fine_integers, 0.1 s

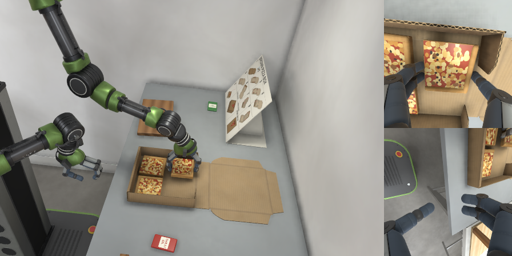R 268 -61 916, 46 0 -89, 89 1 46, 45, tips 0 -32 130, 12 31 131, -12 31 131. L 595 100 853, -1 0 -100, 100 1 -1, 87, tips 0 52 146, 12 -52 147, -12 -51 147. Base. Camera 599 -809 1828, 1 77 -64, 99 6 9
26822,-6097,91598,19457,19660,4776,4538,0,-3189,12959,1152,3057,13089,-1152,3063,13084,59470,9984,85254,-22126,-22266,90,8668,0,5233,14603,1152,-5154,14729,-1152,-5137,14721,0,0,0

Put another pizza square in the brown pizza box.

26822,-6111,91593,19454,19659,4770,4567,0,-3206,12961,1151,3077,13090,-1152,3083,13085,59465,9962,84081,-22152,-22297,10,7175,0,4900,14627,1152,-4992,14668,-1152,-4815,14743,-3,2,1
